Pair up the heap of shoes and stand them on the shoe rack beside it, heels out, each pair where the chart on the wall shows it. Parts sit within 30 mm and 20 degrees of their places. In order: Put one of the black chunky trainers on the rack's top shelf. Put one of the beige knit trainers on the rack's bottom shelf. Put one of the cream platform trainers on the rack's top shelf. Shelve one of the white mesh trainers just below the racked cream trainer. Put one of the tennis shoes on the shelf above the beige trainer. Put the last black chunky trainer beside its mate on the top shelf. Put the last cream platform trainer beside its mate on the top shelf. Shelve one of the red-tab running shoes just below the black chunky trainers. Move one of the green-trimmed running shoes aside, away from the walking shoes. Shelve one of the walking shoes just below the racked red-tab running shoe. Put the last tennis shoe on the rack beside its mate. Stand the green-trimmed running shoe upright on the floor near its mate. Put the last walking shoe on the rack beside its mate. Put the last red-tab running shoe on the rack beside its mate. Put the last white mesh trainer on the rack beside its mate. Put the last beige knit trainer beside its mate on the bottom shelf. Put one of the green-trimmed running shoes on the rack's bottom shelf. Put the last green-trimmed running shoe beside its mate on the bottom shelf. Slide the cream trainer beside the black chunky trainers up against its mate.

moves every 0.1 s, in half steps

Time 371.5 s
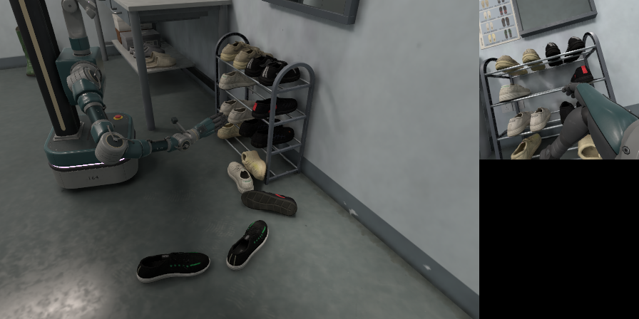C535 R467688602523536591582443501096t515478617i521616618m504617619r487617616l472614595e380664505

R463542473446496523500
R466542474448504524500
R464544478450512525500e446550497
R468544477451520522500
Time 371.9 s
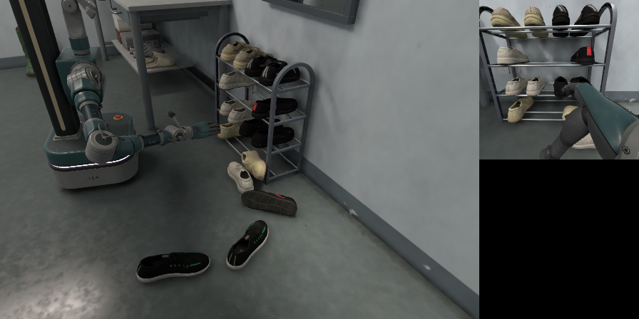C535 R459698596514569571591462519096t515478617i521616618m504617619r488617616l472614595e372663500

R475546472451530519500
R477544472454536516500
R484532480468530511500
R494514492
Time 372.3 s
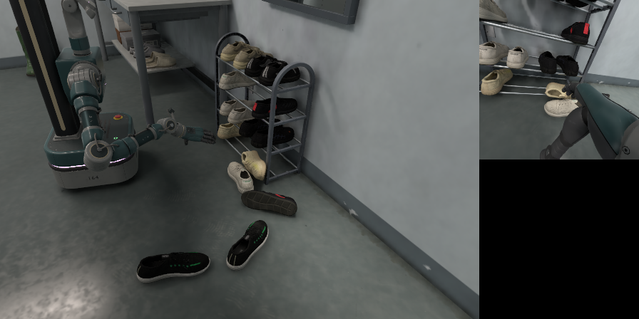C535 R454708590517588543597478506096t515478617i521616618m504617619r488617616l472614595e366675505

hold
hold
R498500501
hold
B501499500
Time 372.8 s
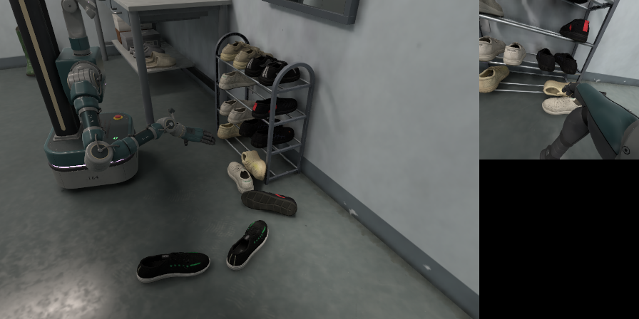C535 R454708589517589542598479506096t515478617i521616618m504617619r488617616l472614595e367675505

B502495502
B504487505
B506478508
B508469511
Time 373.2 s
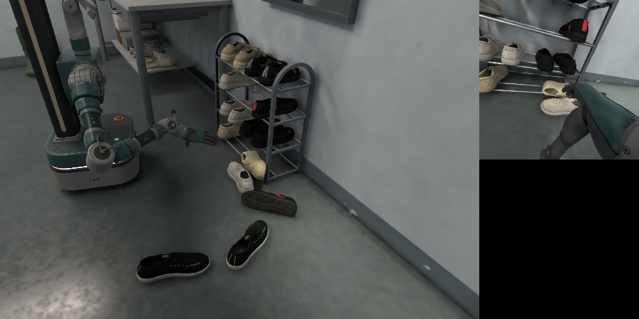C535 R456708587517589542597478507096t515478617i521616618m504617619r488617616l472614595e370675502

B510462514
B513455516
B515449518
B516444520
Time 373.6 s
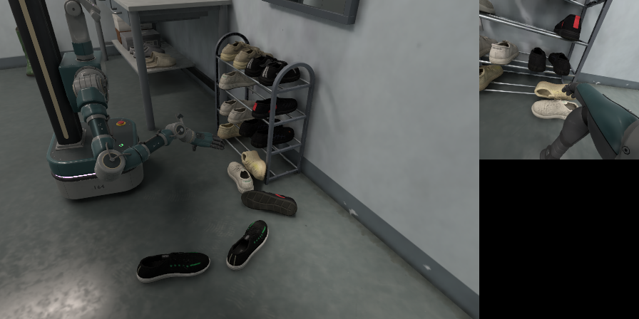C535 R467708577515589543597479511096t515478617i521616618m504617619r488617616l472614595e385675488

B517440522
B518438522
B518436523
B518436523
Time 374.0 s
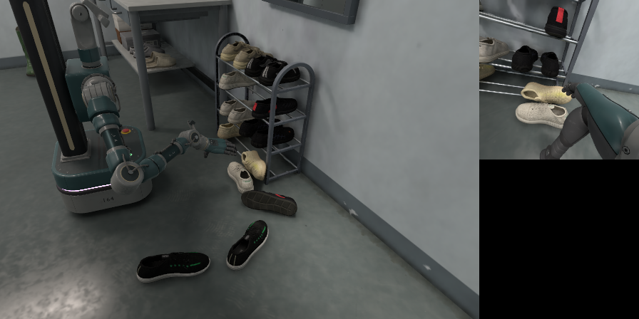C535 R480708566512589543596479517096t515478617i521616618m504617619r488617616l472614595e406675470

B518437523
B518439522
B517443521
B515447519
